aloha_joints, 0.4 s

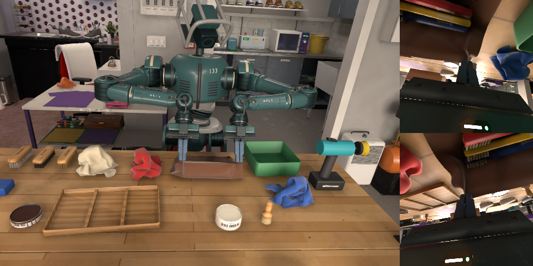R joints 92 28 -95 114 51 -84 90, 503 -61 106, 62 0 -79, 0 100 0, 2. L joints 88 44 -92 121 50 -80 81, 499 143 104, 61 0 -79, 1 100 0, 2. Torso joints 393. Base. Camera 1350 -55 604, -90 5 -43, 3 100 6
[1.543, 0.776, -1.606, 2.119, 0.878, -1.400, 1.405, 0.02, 1.598, 0.489, -1.661, 1.990, 0.892, -1.468, 1.568, 0.02, 0.393, 0.000, 0.000, 0.000]

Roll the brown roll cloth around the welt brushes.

[1.521, 0.790, -1.622, 2.197, 0.792, -1.431, 1.479, 0.03, 1.585, 0.493, -1.683, 2.068, 0.811, -1.505, 1.642, 0.04, 0.393, 0.000, 0.000, 0.000]
